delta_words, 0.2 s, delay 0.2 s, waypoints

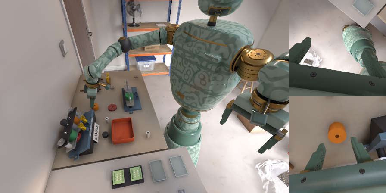R -308 567 634, -20 98 -3, 20 2 -98, 56. L 303 352 258, 0 100 0, -54 0 84, 110. Base. Camera 1528, 1 63 77, 100 -2 0

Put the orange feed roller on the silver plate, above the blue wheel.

R right 5 down 29 tipaway 0 close 4 L right 0 B500500500
